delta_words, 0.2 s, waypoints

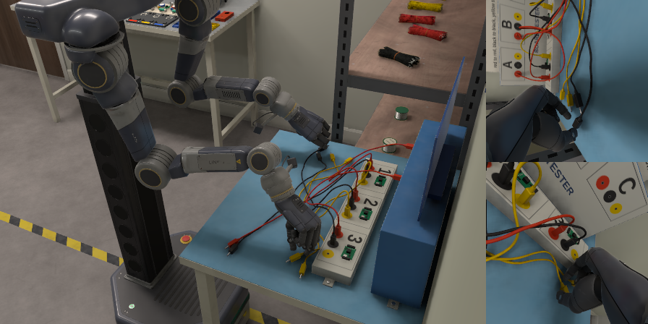R 94 874 831, -13 97 -22, 86 0 -52, 9, tips 15 30 125, 16 64 126, 7 43 74, -10 40 66, -22 39 60. L 196 867 1258, 53 78 34, -53 0 85, 8, tips 15 -30 124, 15 -63 125, 6 -44 74, -10 -40 66, -21 -39 59. Base. Camera 896, -3 59 81, 100 5 0

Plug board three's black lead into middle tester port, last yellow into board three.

R left 2 down 8 away 8 tipaway 0t500500499i500500500m500500500r500500499l500500500 L right 1 down 6 near 1 tipaway 1 tipright 2 close 1t500499500i500500500m500501500r500500500l500500500
